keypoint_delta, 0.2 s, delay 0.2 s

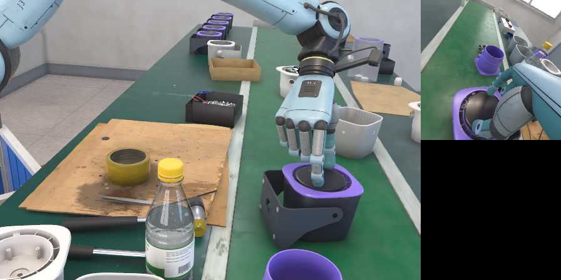R 207 330 659, 16 98 -8, -46 0 -89, 37, tips 25 15 149, 24 91 148, 6 48 76, -12 49 68, -26 49 62. Camera 448, 2 40 92, 100 -5 0

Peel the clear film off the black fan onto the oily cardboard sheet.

R499503497489501505511500506t490504498i501499501m500500500r500500500l501500500
